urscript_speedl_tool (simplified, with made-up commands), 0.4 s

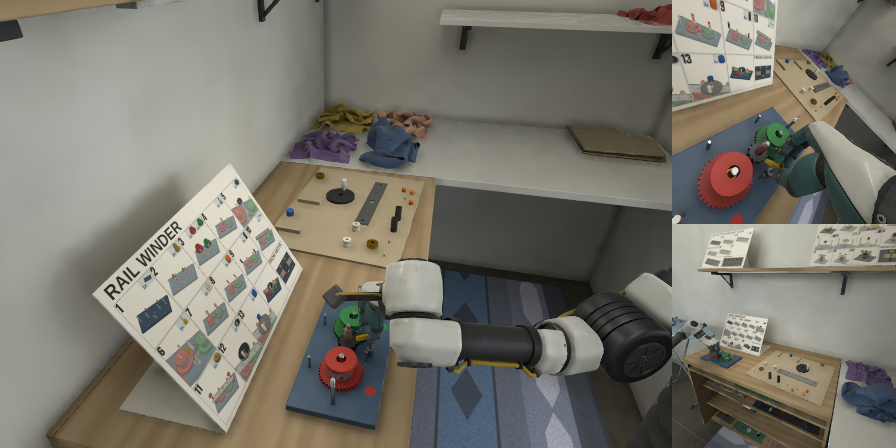R 64 565 526, -6 100 1, -13 -1 99, 5, tips 15 36 124, 23 55 125, 6 57 124, -10 43 56, -22 42 51. Base. Camera 642, 0 54 84, 100 0 0

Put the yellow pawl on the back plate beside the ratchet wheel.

speedl(in_tool([-0.001, -0.001, 0.004, -0.01, 0.01, 0.00]), a=5)
rq_move(255)
set_thumb([0.000, 0.000, 0.000])
set_index([0.000, 0.000, 0.000])
set_middle([0.000, 0.000, 0.000])
set_ring([0.000, 0.000, 0.000])
set_little([0.000, 0.000, 0.000])
set_base([0.000, 0.000, 0.000])
